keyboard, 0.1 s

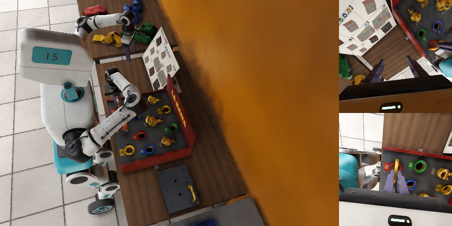R -236 1225 881, 0 100 0, 95 0 30, 11. L -173 1071 1138, 0 100 0, -22 0 -98, 80. Base. Camera 1400, 5 83 56, 100 -6 0

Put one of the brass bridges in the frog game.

R> f1 w1 x11
